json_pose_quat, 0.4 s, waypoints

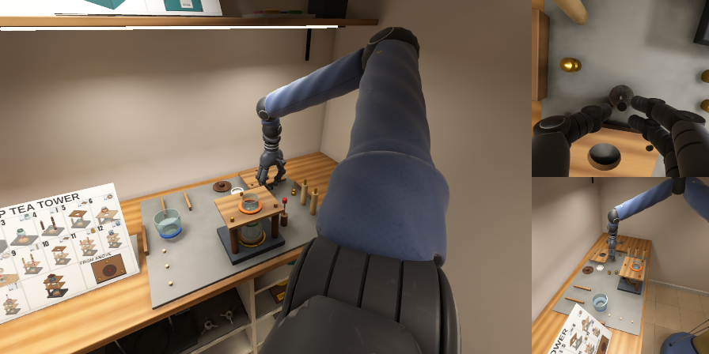R 500 -901 870, 0 0 -100, 46 89 0, 24, tips 0 -23 175, 15 24 177, -15 22 177. Base. Head -62 32. Camera 95 -90 1482, 40 -75 -54, -88 -47 0
{"arm": {"position": [0.500, -0.901, 0.870], "rotation": [0.002, -0.238, -0.971, -0.001], "gripper": 0.024, "thumb": [0.000, -0.023, 0.175], "index": [0.015, 0.024, 0.177], "middle": [-0.015, 0.022, 0.177]}, "base": [0.000, 0.000, 0.000], "head": [-1.083, 0.557]}

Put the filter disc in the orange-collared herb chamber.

{"arm": {"position": [0.500, -0.901, 0.871], "gripper": 0.016, "thumb": [0.000, -0.021, 0.177], "index": [0.015, 0.019, 0.178], "middle": [-0.015, 0.017, 0.179]}, "head": [-1.080, 0.558]}
